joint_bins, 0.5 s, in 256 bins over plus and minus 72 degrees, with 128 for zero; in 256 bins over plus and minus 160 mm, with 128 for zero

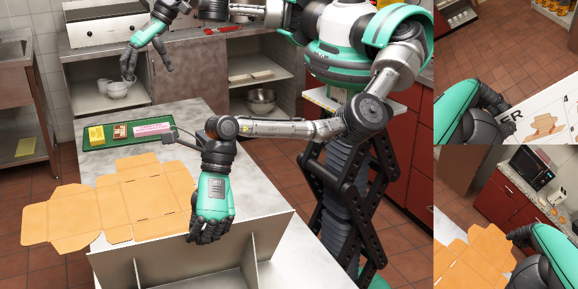R joints 98 31 -75 83 -115 86 -131, 585 -105 438, 0 0 -100, 100 0 0, 96, tips 15 -12 123, 21 106 124, 4 106 125, -13 107 122, -28 104 102. L joints 64 29 -38 53 25 -83 88, 677 358 248, 26 -29 -92, -29 -93 21, 0, tips 16 -40 124, 23 -53 126, 5 -51 125, -12 -49 121, -27 -50 109. Torso joints 437. Base. Camera 933 1059 842, -37 -80 -47, -89 44 -6

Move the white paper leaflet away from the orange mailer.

128 128 128 128 128 128 128 255 128 128 128 128 128 128 128 128 128 128 128 128 128 128 128 128 128 128 129 128 128 128 12 129 148 136 131 113 134 128 122 130 128 123 129 128 125 128 128 128 128 128
